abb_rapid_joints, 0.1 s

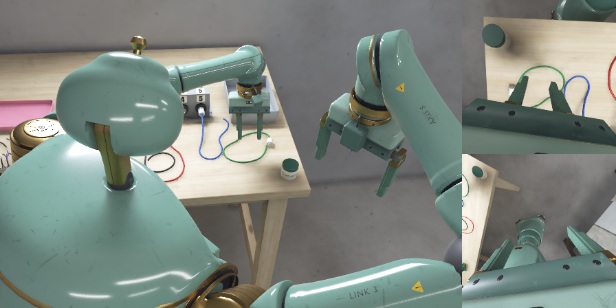R joints 147 45 -101 105 -99 131 -166, 391 -211 380, 0 0 -100, 0 -100 0, 110. L joints 87 20 -70 47 127 -118 -74, 615 178 76, -16 -23 -96, -65 76 -8, 43. Torso joints 296. Camera -149 -400 908, 55 47 -69, 68 -74 5
T_ROB_R: MoveAbsJ [147.3,45.1,-100.9,105.1,-98.6,131.1,-166.1], vmax, fine, tool0;
T_ROB_R: g_MoveTo 110.0;
T_ROB_L: MoveAbsJ [86.6,19.9,-70.3,47.2,126.7,-117.6,-74.4], vmax, fine, tool0;
T_ROB_L: g_MoveTo 43.0;
Set_torso [295.8];

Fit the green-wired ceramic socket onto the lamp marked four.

T_ROB_R: MoveAbsJ [147.6,45.0,-100.3,105.0,-99.0,131.9,-166.3], vmax, fine, tool0;
T_ROB_L: MoveAbsJ [88.3,20.8,-71.6,48.8,128.6,-117.9,-73.1], vmax, fine, tool0;
Set_torso [287.2];
